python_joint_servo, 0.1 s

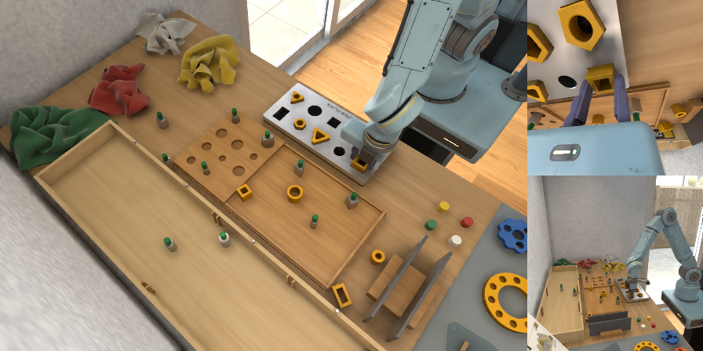R joints 10 26 18 125 -24 36 8, 461 29 46, 0 1 -100, -2 100 1, 33. Torso joints 454. Base. Camera 918 157 737, -35 -36 -87, -68 73 -3
arm.servo_j([0.181, 0.448, 0.312, 2.180, -0.412, 0.628, 0.133])
arm.gripper.move(0.033)
torso.move(0.454)
base.move(0.000, 0.000, 0.000)

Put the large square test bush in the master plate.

arm.servo_j([0.175, 0.464, 0.306, 2.185, -0.419, 0.605, 0.151])
arm.gripper.move(0.001)
